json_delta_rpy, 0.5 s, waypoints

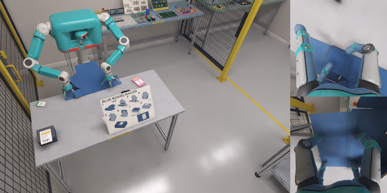R 396 -238 865, 1 0 -100, 70 71 1, 99, tips 0 -57 123, 57 0 123, 0 56 123, -57 0 123. L 456 158 896, 6 15 -99, 94 -34 0, 46, tips 0 30 111, 91 0 113, 0 -29 111, -98 0 107. Base. Camera 1775 -199 2185, -59 33 -74, 44 90 5

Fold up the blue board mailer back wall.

{"right": {"position": {"x": -1.0, "y": -2.4, "z": -15.4}, "rotation": {"roll": -0.8, "pitch": -0.3, "yaw": -0.7}, "grip": 0.80, "thumb": {"thumb_x": 0.0, "thumb_y": 0.4, "thumb_z": 0.5}, "index": {"index_x": -6.4, "index_y": 0.0, "index_z": 2.6}, "middle": {"middle_x": 0.0, "middle_y": 2.0, "middle_z": -1.0}, "ring": {"ring_x": 0.5, "ring_y": 0.0, "ring_z": 0.5}}, "left": {"position": {"x": -12.8, "y": 8.2, "z": -6.3}, "rotation": {"roll": 2.9, "pitch": -0.6, "yaw": 0.8}, "index": {"index_x": 3.3, "index_y": 0.0, "index_z": -3.2}, "middle": {"middle_x": 0.0, "middle_y": -0.3, "middle_z": 0.1}, "ring": {"ring_x": 2.3, "ring_y": 0.0, "ring_z": 0.8}}}
